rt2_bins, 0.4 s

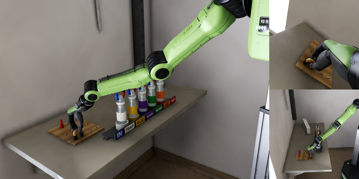R 547 -563 836, 1 0 -100, 49 -87 0, 13, tips 15 33 124, 24 61 126, 6 60 126, -10 40 66. Base. Camera 712 416 1344, -40 -86 -33, -90 44 -4

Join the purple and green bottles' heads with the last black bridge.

0 128 128 128 128 128 128 255 128 132 127 127 125 127 128 125 127 128 128 128 128 128 128
